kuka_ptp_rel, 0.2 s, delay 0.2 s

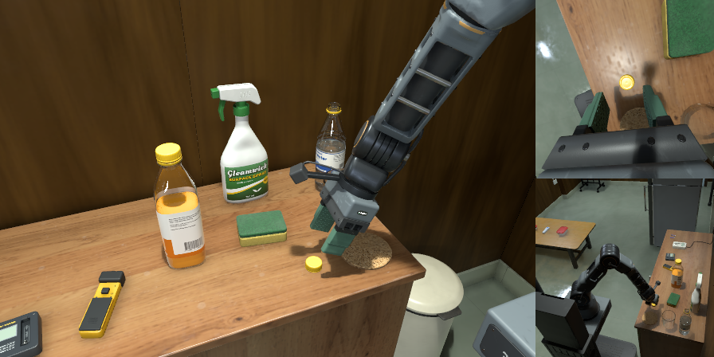R joints 69 33 123 61 25 -118, 269 -355 74, 41 -4 -91, -14 -99 -2, 53. Torso joints 531. Camera 546 108 550, -28 -78 -55, -94 35 -2

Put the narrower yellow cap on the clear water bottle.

; hold
